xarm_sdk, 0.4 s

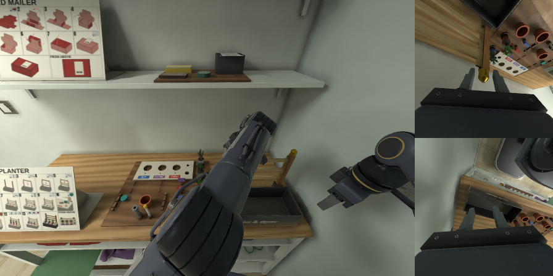R 274 -359 332, 15 7 -99, -43 90 0, 41. L 501 -103 319, 43 26 -86, -51 86 0, 41. Base. Camera 59 -3 720, 81 -1 -59, -1 -100 0
right.set_servo_cartesian([274.1, -359.0, 332.3, -180.0, 9.7, -154.6])
right.set_gripper_position(321)
left.set_servo_cartesian([501.4, -102.8, 318.9, 179.8, 30.2, -149.7])
left.set_gripper_position(320)
base.move(0.0, 0.0, 0.0)

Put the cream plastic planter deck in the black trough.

right.set_servo_cartesian([274.3, -359.0, 332.2, -179.9, 9.6, -154.5])
left.set_servo_cartesian([492.2, -107.2, 339.3, 179.5, 30.0, -149.6])
